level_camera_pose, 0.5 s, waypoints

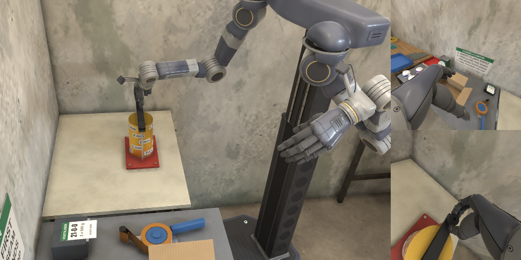R -177 918 1429, 0 100 0, -29 0 96, 22, tips 14 29 124, 23 67 125, 6 64 125, -10 43 56, -22 42 51. L 275 580 777, -65 71 27, 49 11 87, 96, tips 15 12 123, 21 -106 124, 4 -106 125, -13 -107 122, -28 -104 102. Base. Camera 1132, 4 59 81, 100 -7 0
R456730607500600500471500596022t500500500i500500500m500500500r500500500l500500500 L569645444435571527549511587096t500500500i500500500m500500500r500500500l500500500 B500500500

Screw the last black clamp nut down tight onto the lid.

R455729607501600500466500594008t499500500i500499500m500499500
